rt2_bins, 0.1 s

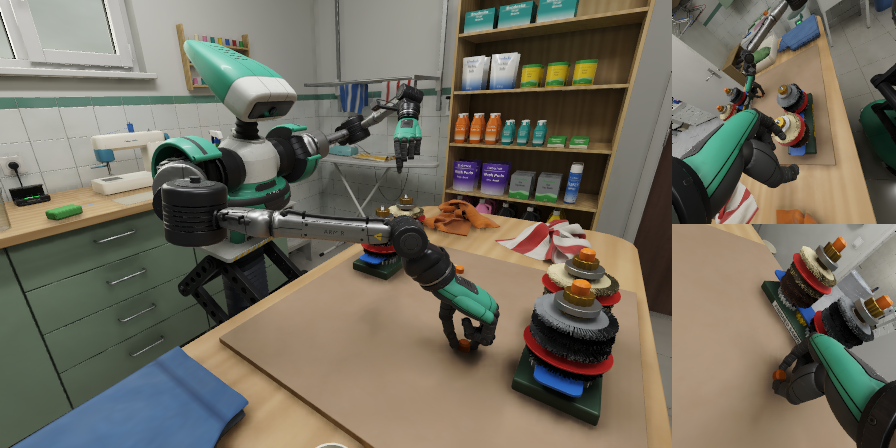R 697 -217 28, 0 0 -100, 94 34 0, 7, tips 15 31 124, 15 62 126, 7 44 74, -10 40 66, -21 39 59. L 432 220 228, 0 0 -100, -26 96 0, 28, tips 15 -17 124, 15 -76 125, 6 -44 74, -10 -41 66, -22 -39 60. Base. Camera 734 -709 413, -46 82 -35, 88 48 -3

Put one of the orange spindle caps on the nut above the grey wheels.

0 128 128 128 128 128 128 255 128 129 128 128 128 128 128 128 127 128 128 127 128 128 128 128 128 128 128 128 128 180 128 128 128 128 128 128 128 128 128 128 128 128 128 128 128 128 128 128
